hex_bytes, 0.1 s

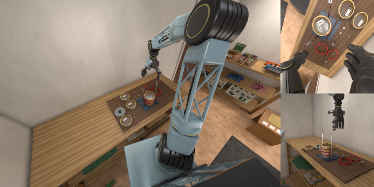R 105 556 733, 0 100 0, -89 0 45, 122, tips 0 -73 175, 30 71 178, 0 72 178, -30 71 178. Head -17 48. Camera 884, 0 74 67, 100 0 0

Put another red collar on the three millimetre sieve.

6E486D82D8028087E7325800800800800800800800800800800800800800800
